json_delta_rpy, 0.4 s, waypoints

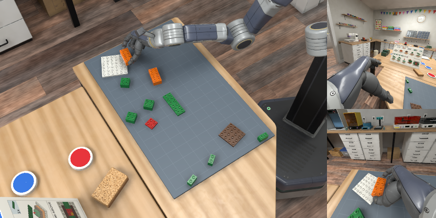R 470 -608 58, 54 -29 -79, -48 -88 0, 38, tips 15 10 124, 16 82 125, 6 45 63, -10 42 56, -22 42 51. L 427 105 286, 51 -57 -64, -85 -42 -30, 96, tips 15 12 123, 21 -106 124, 4 -106 125, -13 -107 122, -28 -104 102. Base. Camera 1055 90 1125, -39 -35 -85, -63 78 -4

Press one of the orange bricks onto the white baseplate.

{"right": {"position": {"x": 41.3, "y": -33.4, "z": -3.3}, "rotation": {"roll": 0.0, "pitch": 0.0, "yaw": -12.4}, "grip": 0.24, "thumb": {"thumb_x": 1.9, "thumb_y": 31.3, "thumb_z": -5.9}, "index": {"index_x": 2.6, "index_y": -32.0, "index_z": -7.1}, "middle": {"middle_x": 0.0, "middle_y": 0.1, "middle_z": -0.2}, "ring": {"ring_x": -0.1, "ring_y": 1.1, "ring_z": -0.6}, "little": {"little_x": 0.4, "little_y": 0.1, "little_z": -0.2}}, "left": {"position": {"x": 0.1, "y": 0.0, "z": -0.2}}, "base": {"forward": -0.1, "left": 0.1, "turn_left": 0.0}}
